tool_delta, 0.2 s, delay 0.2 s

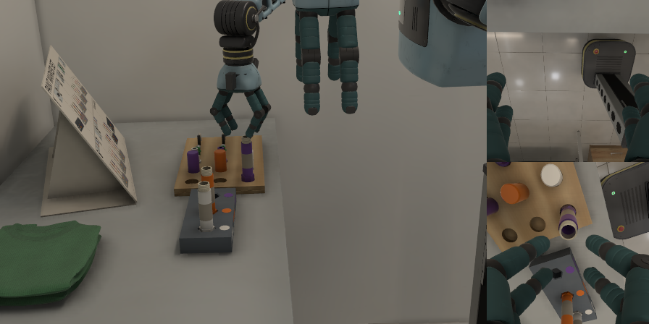R -21 418 1256, 0 100 -1, 93 0 -36, 33, tips 18 -24 131, 19 25 131, -19 24 131, -19 -24 131. L 80 183 686, 0 100 0, 2 0 100, 112, tips 19 66 131, 19 -66 131, -19 -66 131, -19 66 131. Base. Camera 560, -2 37 93, 100 4 0

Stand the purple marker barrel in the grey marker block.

R504500505500501500501t500500500i500501500m500500500r500500500 L500499500500500500500 B500500500
